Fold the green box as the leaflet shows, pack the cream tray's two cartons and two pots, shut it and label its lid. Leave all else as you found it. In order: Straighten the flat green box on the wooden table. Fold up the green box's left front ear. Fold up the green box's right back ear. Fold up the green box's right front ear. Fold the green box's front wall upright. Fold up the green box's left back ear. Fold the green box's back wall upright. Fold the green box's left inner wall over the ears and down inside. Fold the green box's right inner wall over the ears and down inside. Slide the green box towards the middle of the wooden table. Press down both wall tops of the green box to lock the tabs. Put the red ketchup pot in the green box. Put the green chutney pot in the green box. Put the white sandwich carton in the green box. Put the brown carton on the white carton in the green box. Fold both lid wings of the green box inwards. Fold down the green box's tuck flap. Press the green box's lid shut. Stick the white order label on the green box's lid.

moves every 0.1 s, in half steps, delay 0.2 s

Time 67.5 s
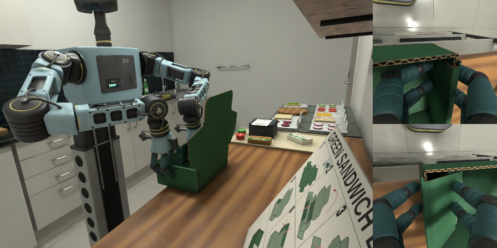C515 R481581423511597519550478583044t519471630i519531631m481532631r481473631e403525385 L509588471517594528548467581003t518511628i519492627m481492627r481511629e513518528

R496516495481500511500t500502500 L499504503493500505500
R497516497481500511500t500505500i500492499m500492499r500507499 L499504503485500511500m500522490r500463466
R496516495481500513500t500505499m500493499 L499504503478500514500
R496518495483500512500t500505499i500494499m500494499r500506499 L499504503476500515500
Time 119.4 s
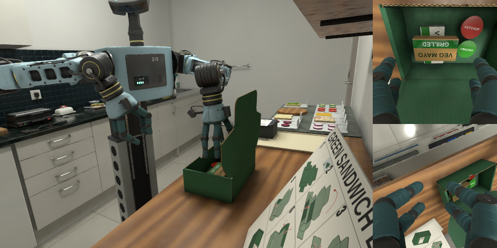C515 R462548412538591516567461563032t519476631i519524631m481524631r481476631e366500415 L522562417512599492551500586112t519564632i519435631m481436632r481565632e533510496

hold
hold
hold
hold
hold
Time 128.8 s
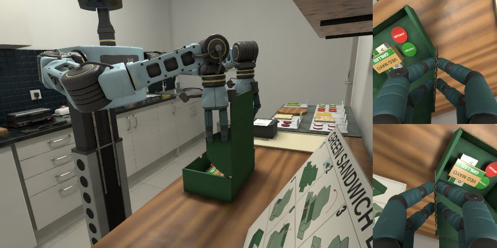C515 R517547395503600498516502599000t519494630i519507630m481508631r481495631e442508385 L549547448503600499582498558000t519508630i519496630m481494631r481506631e523504521

R491504528495552485500 L469504494487444490500
R481510526490532476500e467522480 L465510505482464479500
R470516526484516468500e449524468 L460516513479482472500
R461522530479506461500 L455524522475494463500
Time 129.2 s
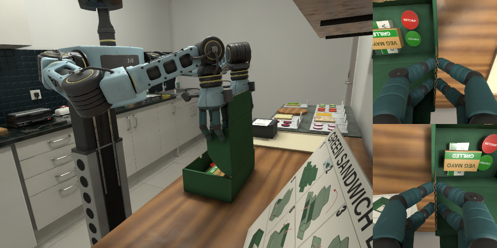C515 R517548399507600495551501586000t519494630i519507630m481508631r481495631e441511385 L546548447508600496553500585000t519508630i519496630m481494631r481506631e523506522

R455530531474500457500 L452530525473500457500
R453536532471498454500 L453536527471502454500
R455542531470494452500 L455542526472504451500
R457544527469492455500 L459546527474508450500
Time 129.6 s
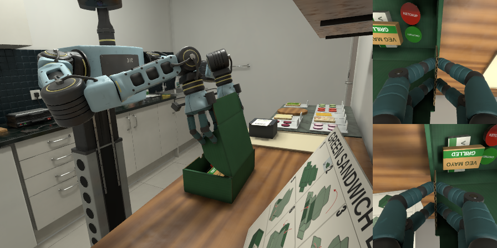C515 R512551403527595483555500584000t519494630i519507630m481508631r481495631e432515379 L540551450528595484548501587000t519508630i519496630m481494631r481506631e524510533

R462546523470490456500 L463546525476510451500
R468542521470490463500 L468542521480510459500
R475534518476492469500 L474536516483508466500
R483524512483494481500 L483526512490506476500
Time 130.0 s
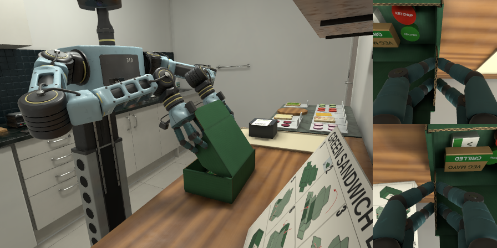C515 R506558406550581469552500585000t519494630i519507630m481508631r481495631e421521375 L534557453551581470551499586000t519508630i519496630m481494631r481506631e522515543

R491512508491496489500
hold
Li500533475m500534474r500464473
hold
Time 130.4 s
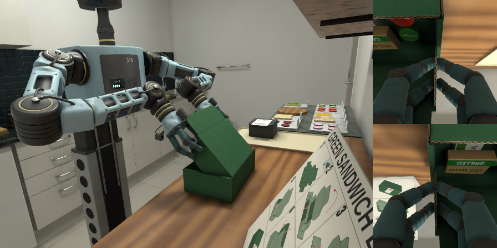C515 R503561407559572464550502587000t519494630i519507630m481507630r481495631e415524375 L532561455560572464553498585000t519507629i519495630m481495631r481507631e521518548

hold
L497500503t500483491i500526483m500527482r500471481
L495496504t500494497i500510495m500510495r500489495
L493494505t500501500i500499500m500499500r500501500e504490498
L492492506t500503500i500497500m500497500r500503500
L484482509t500505500i500495500m500495500r500504500
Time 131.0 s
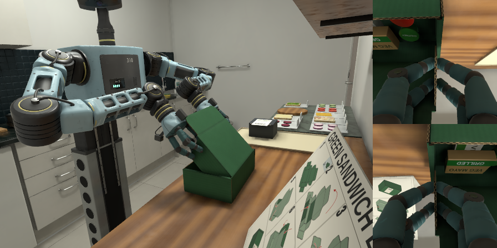C515 R503561407560572464550502587000t519494630i519507630m481507630r481495631e415524375 L532561455560572464553498585000t519508630i519495630m481494631r481508631e521518548

L476470515t500510501i500488500m500488500r500510499
Rt500522486m500465473r500535473 L464456522i500490500m500490500
L460454529500500504500t500504501r500506499
L472478536490498522500r500501500
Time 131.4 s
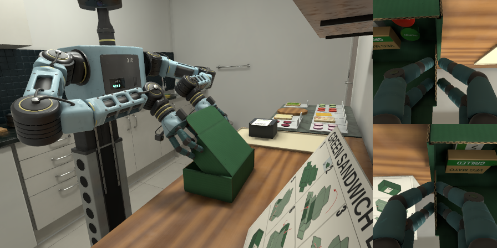C515 R503561407560572464550502587000t519494630i519507630m481508631r481495631e415524375 L530559456560572464554498584008t519514630i519489631m481489631r481513632e521517548

L490510542482496543500
L503528542475494561500
L511530539472492569500
L514520531471492572500
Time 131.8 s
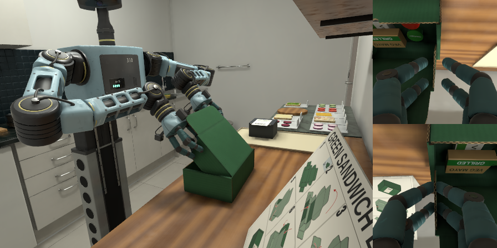C515 R503561407560572464549502587000t519494630i519507630m481508631r481495631e415524375 L525555461553575462553505585020t519518631i519482631m481482631r481518631e520515554

L519512524469490573500
L527506517469490573500
L535502511469490573500
L544500505469490573500
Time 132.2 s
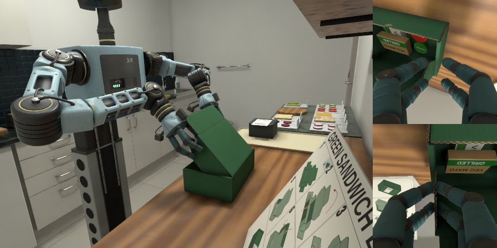C515 R503561407560572464550502587000t519494630i519507630m481507631r481495631e415524375 L526559465529583453544532584020t519518631i519482631m481482631r481518631e515512569

L549498498467490574500
L556496493467490574500
L559496489467490574500
L561498484467490574500
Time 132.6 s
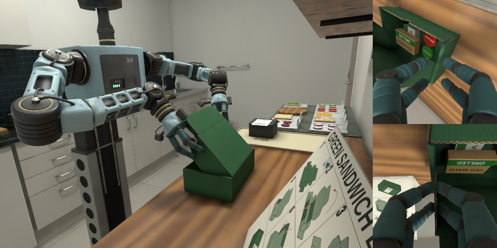C515 R503561407560572464550502587000t519494630i519507630m481507631r481495631e415524375 L532560467495579439518561577020t519518631i519482631m481482631r481518631e512511574

L560498482469490573500
Rt500521487 L555500480468490571500
L547500482468490571500
L533502485468490571500
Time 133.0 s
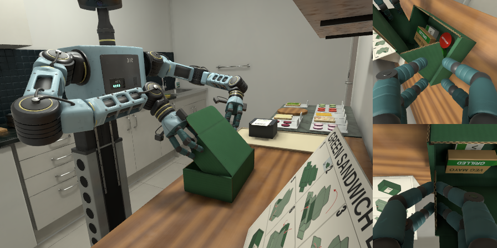C515 R503561407560572464550502587000t519494630i519507630m481507631r481495631e415524375 L541560465470560426486574565020t519518631i519482631m481482631r481518631e514517568

L518502486471492568500
L493502468482498547500
L470500446497508523500
L459498431512520501500
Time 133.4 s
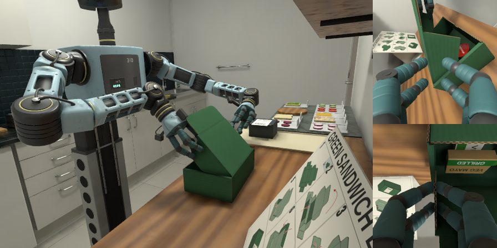C515 R503561407559572464550502587000t519494630i519507630m481507631r481495631e415524375 L547559462456532416454573551020t519518631i519482631m481482631r481518631e515526558

L457496427522530490500
L462494429528534485500
L464492433528536483500
L473492449522526486500
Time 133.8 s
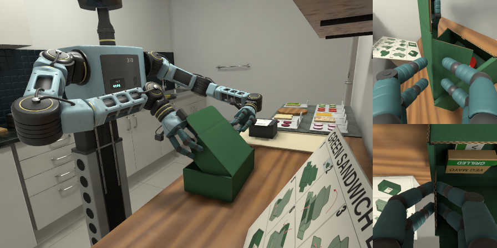C515 R503561407559572464550503587000t519494630i519507630m481507630r481495631e415524375 L542559453447529420452568556020t519518631i519482631m481482631r481518631e517528548

L481494467
R499500503
hold
Lt500498500
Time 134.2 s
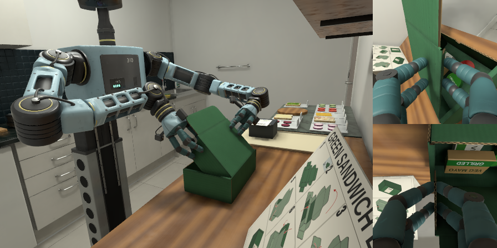C515 R503561407559572464550502587000t519494630i519507630m481507630r481495631e415524375 L538559444438542434467563571021t519519631i519482631m481482631r481519631e520524536

L497496499500500500500
Lr500498499
hold
Rt499520488i500469478m500466474r500534474 L498498501t500498499m500501500
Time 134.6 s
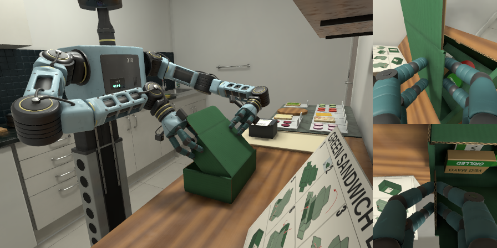C515 R503561407559572464550502587000t519494630i519507630m481507630r481495631e415524375 L538559444438543435468562572021t519519631i519482631m481482631r481519631e520524535

Rt500510495i500484491m500482490r500518490 Lt500499500i500504500m500505500r500499500
Rt500499500i500501500m500501500r500499500
Rt500498500i500502500m500502500r500498500 Li500504500m500505500
Rt500496500i500504500m500504500r500496500 Li500502500m500505500
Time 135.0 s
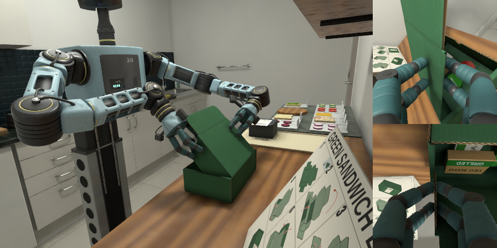C515 R503561407559572464550502587000t519494630i519507630m481507630r481494631e415524375 L538559444438543435468562572019t519519631i519483631m481484631r481519631e520524535

Rt500489500i500512500m500512500r500487499 Li500499500m500505500r500499500
Rt500486500m500511500r500486499 Lm500505500
Rt500491500r500489499 Lt500491497i500512496m500510496r500488496
Rt500497501i500503501r500496500 Lt500480491i500529485m500526485r500471486
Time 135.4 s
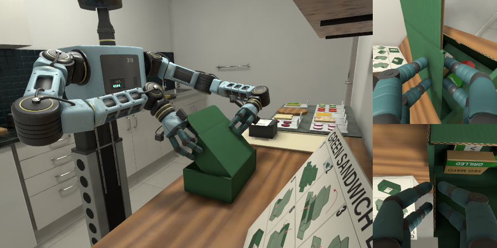C515 R504561407560572464549503587012t519486630i519514630m481514631r481486631e415524375 L538559444438543435468562571020t519519632i519483631m481488632r481520631e520524535

Lt500472484i500541472m500538471r500460474
Rr500501500 Lt500477487i500537473m500535472r500464475
L497500503t500480488i500534475m500533474
hold
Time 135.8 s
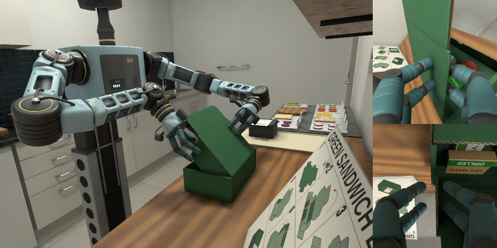C515 R503561407560572464549503587024t519480631i519520631m481520631r481479631e415524375 L538559444438543434468562571002t519510628i519491628m481495628r481512629e520524535

R490488507502502499500
R475472518504504498500
R459456527504506498500
R446450530504504498500
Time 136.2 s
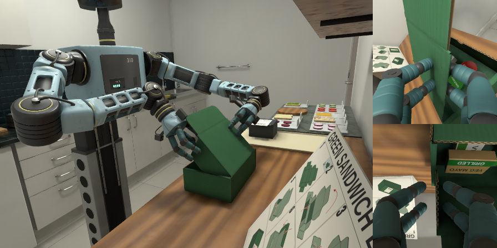C515 R503560408560572464550502587023t519480631i519520631m481520631r481479631e415524375 L538559444438543434467562571002t519510628i519491628m481495628r481512629e520524536

R436452509503502501500
R428462471504500505500
R433468431509500516500
R445464400514502527500
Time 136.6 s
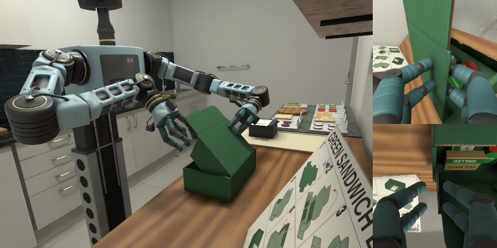C515 R495553411559572465551500586023t519480631i519520631m481520631r481479631e413523374 L538559444438543434467562571002t519510628i519491628m481495628r481512629e520524536

R475448398521502537500
R506426414526502543500
R539406454529500546500e578452498
R563394499532500547500e634454515
